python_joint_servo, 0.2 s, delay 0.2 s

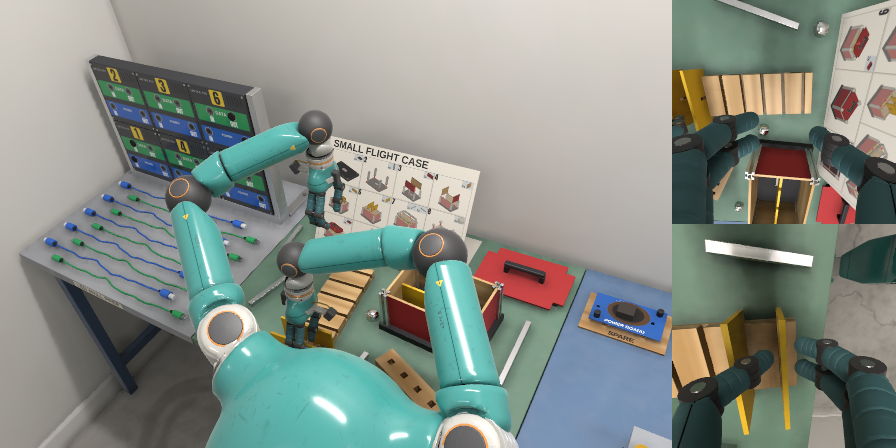R joints 143 4 -88 85 118 -71 -80, 261 222 89, -9 0 -100, -99 -8 9, 18, tips 0 -18 145, 12 17 147, -12 17 147. L joints 128 83 -78 96 -69 103 44, 499 290 248, -1 0 -100, 100 0 -1, 44, tips 0 31 145, 12 -30 147, -12 -30 147. Torso joints 387. Base. Camera -337 -371 1124, 60 47 -65, 52 -84 -12
right.servo_j([2.489, 0.064, -1.539, 1.487, 2.059, -1.246, -1.392])
right.gripper.move(0.018)
right.move_thumb(0.000, -0.018, 0.145)
right.move_index(0.012, 0.017, 0.147)
right.move_middle(-0.012, 0.017, 0.147)
left.servo_j([2.237, 1.443, -1.356, 1.678, -1.204, 1.799, 0.772])
left.gripper.move(0.044)
left.move_thumb(0.000, 0.031, 0.145)
left.move_index(0.012, -0.030, 0.147)
left.move_middle(-0.012, -0.030, 0.147)
torso.move(0.387)
base.move(0.000, 0.000, 0.000)

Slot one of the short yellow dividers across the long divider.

right.servo_j([2.477, 0.048, -1.576, 1.491, 2.049, -1.207, -1.390])
left.move_thumb(0.000, 0.032, 0.145)
left.move_index(0.012, -0.030, 0.146)
